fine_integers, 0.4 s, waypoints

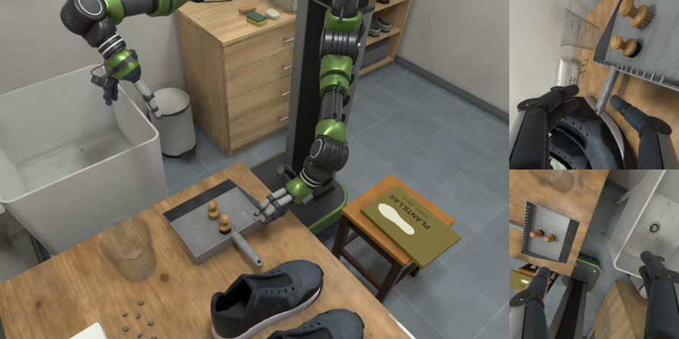R 639 69 337, 0 0 -100, 46 -89 0, 126, tips 0 -75 146, 12 74 147, -12 74 147. L 481 416 117, 91 -7 -40, -41 -15 -90, 44, tips 0 31 145, 12 -30 146, -12 -30 146. Camera 840 868 918, -40 -55 -73, -81 59 0
63890,6921,33749,30524,7430,56,12610,0,-7483,14560,1152,7361,14675,-1151,7361,14675,48142,41612,11699,-16262,14619,-11275,4397,0,3123,14538,1152,-2983,14649,-1152,-2984,14649

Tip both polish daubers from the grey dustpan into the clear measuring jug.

63971,6969,32085,30531,7429,73,12610,0,-7483,14560,1151,7360,14675,-1152,7360,14675,48173,41610,10014,-16258,14618,-11274,4420,0,3152,14555,1151,-2995,14643,-1151,-2995,14643
